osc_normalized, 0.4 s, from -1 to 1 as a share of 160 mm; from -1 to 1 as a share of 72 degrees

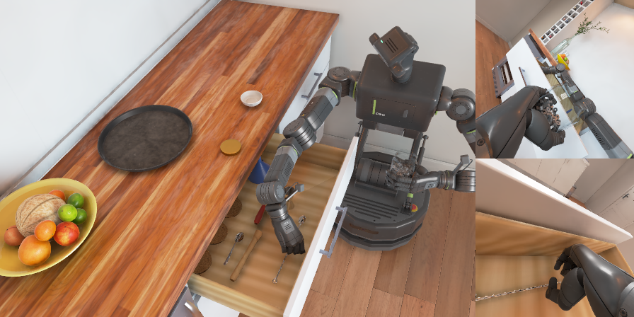R 780 -176 46, -3 -3 -100, 56 83 -4, 7, tips 18 31 107, 18 63 108, 6 44 75, -10 40 66, -22 39 59. L 445 68 192, -34 -94 1, -94 34 0, 51, tips 13 -15 123, 21 -86 124, 4 -77 126, -13 -83 121, -30 -87 110. Camera 1492 74 1254, -60 -35 -71, -42 90 -9

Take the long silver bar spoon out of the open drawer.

[-0.222, -0.060, -0.106, 0.002, -0.014, 0.330, 0.84, 0.000, 0.000, 0.000, 0.000, 0.000, 0.000, 0.000, 0.000, 0.000, 0.000, 0.000, 0.000, 0.000, 0.000, 0.000, 0.000, 0.000, 0.000, 0.000, 0.000, 0.000, 0.24, 0.000, 0.000, 0.000, 0.000, 0.000, 0.000, 0.000, 0.000, 0.000, 0.000, 0.000, 0.000, 0.000, 0.000, 0.000]
